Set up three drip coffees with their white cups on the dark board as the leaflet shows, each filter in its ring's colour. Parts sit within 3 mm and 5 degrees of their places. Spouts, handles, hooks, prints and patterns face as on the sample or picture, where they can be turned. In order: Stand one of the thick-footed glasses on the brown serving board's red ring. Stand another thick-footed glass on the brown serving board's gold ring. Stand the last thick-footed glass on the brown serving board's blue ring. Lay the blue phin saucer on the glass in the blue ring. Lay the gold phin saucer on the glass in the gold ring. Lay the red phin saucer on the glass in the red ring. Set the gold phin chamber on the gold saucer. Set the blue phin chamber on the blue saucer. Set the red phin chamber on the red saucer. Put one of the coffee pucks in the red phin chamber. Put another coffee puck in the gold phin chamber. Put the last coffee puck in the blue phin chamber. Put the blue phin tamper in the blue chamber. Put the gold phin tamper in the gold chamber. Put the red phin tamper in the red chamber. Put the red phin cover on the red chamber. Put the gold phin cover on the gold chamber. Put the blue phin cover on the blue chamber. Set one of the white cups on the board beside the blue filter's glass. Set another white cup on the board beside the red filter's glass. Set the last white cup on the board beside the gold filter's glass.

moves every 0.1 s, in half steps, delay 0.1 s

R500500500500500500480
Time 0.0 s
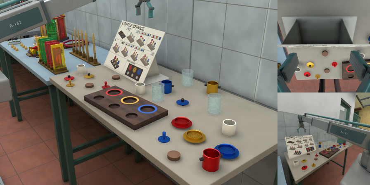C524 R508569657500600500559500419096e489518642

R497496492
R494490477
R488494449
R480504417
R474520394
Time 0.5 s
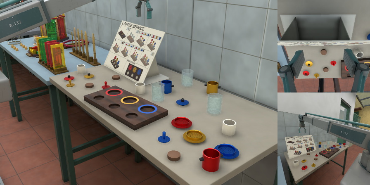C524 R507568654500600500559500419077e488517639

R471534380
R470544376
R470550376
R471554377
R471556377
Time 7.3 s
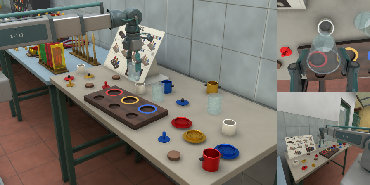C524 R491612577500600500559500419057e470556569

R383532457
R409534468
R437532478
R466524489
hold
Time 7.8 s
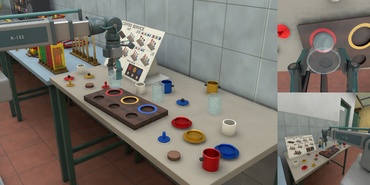C524 R472618571500600500559500419057e449561561

hold
hold
hold
R500514500
R500526500
R500534500
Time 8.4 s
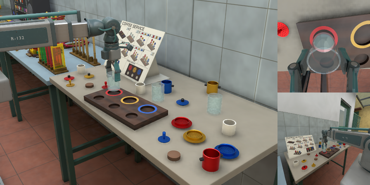C524 R470620570500600500559500419057e447563561

R500530500
R500524500
R500520500500500500511
R500514500
hold
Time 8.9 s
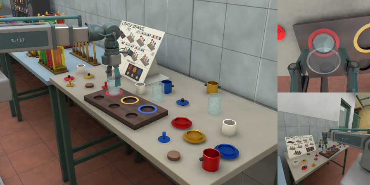C524 R470626570500600500559500419058e447568561

hold
hold
hold
R500484500
R501468499
R508448497
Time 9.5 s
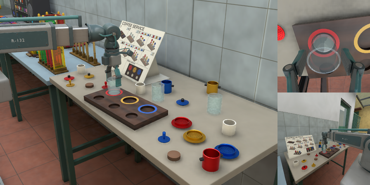C524 R470626570500600500559500419068e447568561

R521438495500500500508
R555442489
R590454481
R620472474
R635488469
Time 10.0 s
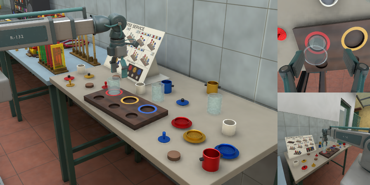C524 R480615568500600500559500419076e454560560

R642500468
R644508466
R642516468
R634522471
R607526476500500497500
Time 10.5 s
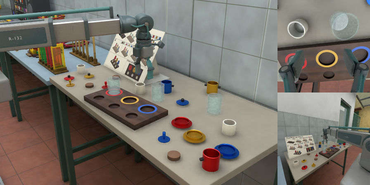C524 R508615562499600500559500419076e481559556

R576526482
R541518489
hold
hold
R503500500
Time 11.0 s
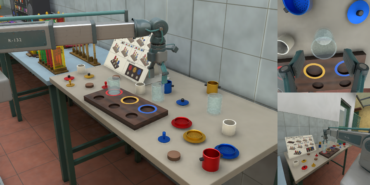C524 R520619559500600500559500419076e495563553

hold
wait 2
R500518500
R500534500500500503500
R500550500
R500554500
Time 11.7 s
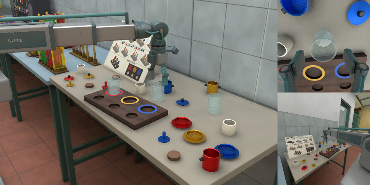C524 R520621559500600500559500419076e496564553

R499544501
R499532501500500500473
R500520500
R500510500
hold
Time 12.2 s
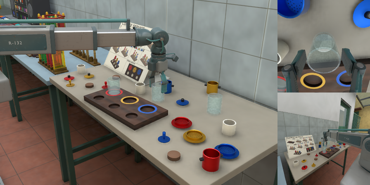C524 R520630559499600500559500419065e496571553

R500502500
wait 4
R500486500
R494468497
R473442491
R446428481
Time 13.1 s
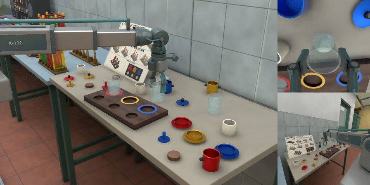C524 R520629559499600500559500419057e496570553

R413432472
R389448462
R375472457499500499500
R373494455
R396510464
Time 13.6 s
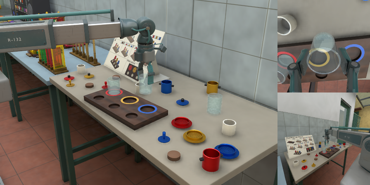C524 R504617553500600500559500419057e479561548

R425520474500500500500
R460518487
hold
R496504499
hold
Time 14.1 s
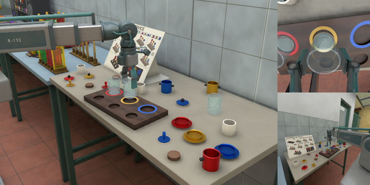C524 R489619548500600500559500419057e464563544

hold
R500514500
R499526501
R499532501
R499530501
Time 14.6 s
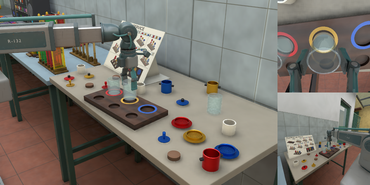C524 R489621548500600500559500419057e464564544

R500524500
R500520500500500500511
R500514500
hold
hold
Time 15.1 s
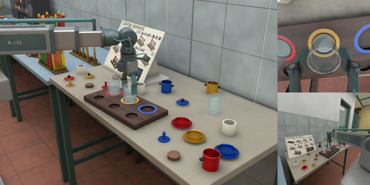C524 R489627548500600500559500419063e464568544

hold
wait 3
R500484500
R501468499
R508450497
R525442494501500501508
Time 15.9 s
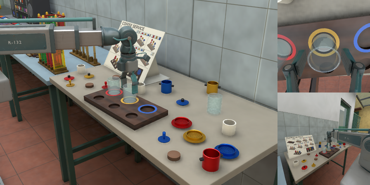C524 R489625549500600500559500419069e464567544

R561446486
R594458477
R623472471500500500500
R638482467
R645490465
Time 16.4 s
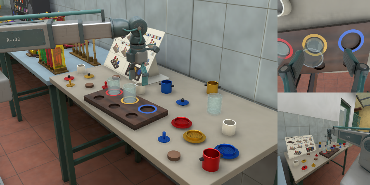C524 R501615545500600500559501419076e477559541

R648496465
R648500465
R647502466
R647504466
R648508465
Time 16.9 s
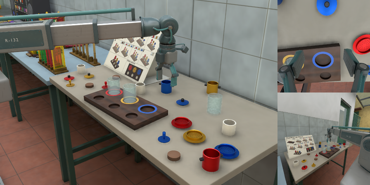C524 R528614539500600500559501419076e506558536

R648510465
R648512465
R644514466
R637518468
R611520474
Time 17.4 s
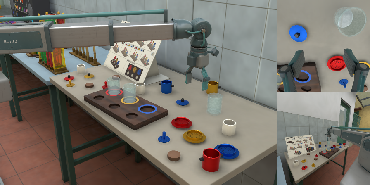C524 R560616531500600500559501419076e535560530

R580520480
R545514488
R521508495
hold
hold
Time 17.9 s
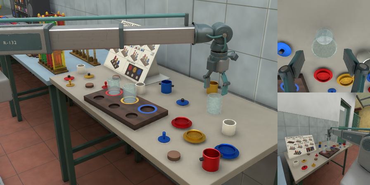C524 R576619527500600500559500419076e551562526

R500500500
hold
R500508500
R500526500
R500542500
R500552500
R500550500
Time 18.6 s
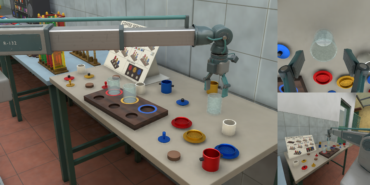C524 R576622527500600500559500419076e551565526

R500538500
R500526500500500500473
R500516500
hold
hold
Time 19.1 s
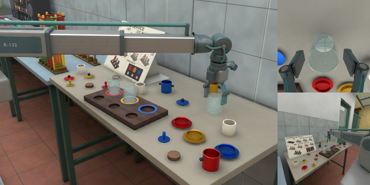C524 R576630527500600500559500419073e551572526

hold
hold
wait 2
R497488500500500500490
R489474500
R460460498
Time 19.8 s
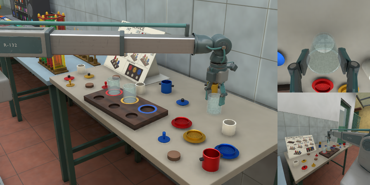C524 R576630527500600500559500419057e551572526

R429454498
R397458498
R377462498
R366468498
R360474498
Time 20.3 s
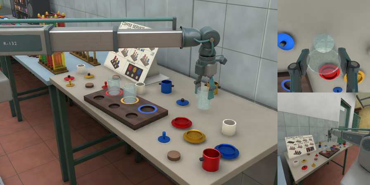C524 R565623527500600500559500419057e537565526

R359480497
R359484497
R359488497
R360492498
R363496498
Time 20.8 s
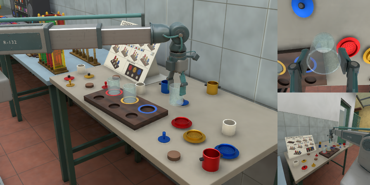C524 R534618527500600500559500419057e509561526

R370502499
R395510499
R424514498
R458512498
hold
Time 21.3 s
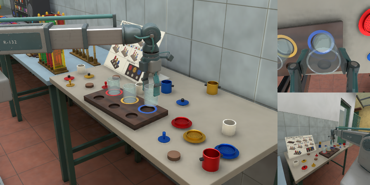C524 R510619527500600500559500419057e485562525

hold
hold
hold
R499514501
R499526501499500499500
R500534503
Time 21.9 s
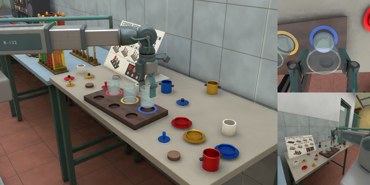C524 R508620526500600500559500419057e483563525

R500530500
R500524500
R500520500500500500511
R500514500
hold
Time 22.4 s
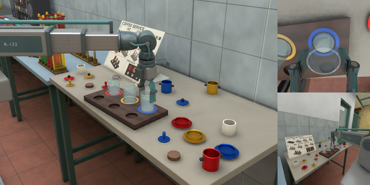C524 R508626527500600500559499419057e482568526

hold
hold
hold
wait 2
R500486500
R501470499
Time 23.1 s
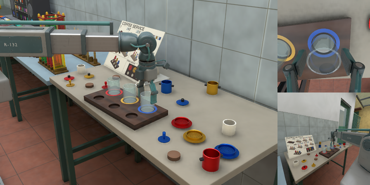C524 R508627527500600500559500419068e482569526

R504448496
R513434487500500500508
R533436463500502500500
R557450438
R578472414500504500500
